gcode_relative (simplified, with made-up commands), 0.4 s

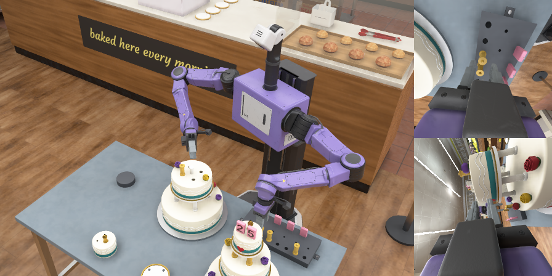R 461 -42 941, 52 85 0, 0 0 -100, 22. L 418 376 837, 0 0 -100, -95 -32 0, 35. Base. Camera 1330 1168 2202, -48 -62 -62, -79 61 1

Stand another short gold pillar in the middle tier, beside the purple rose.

T2 G91 G1 X0.4 Y0.1 Z-34.6
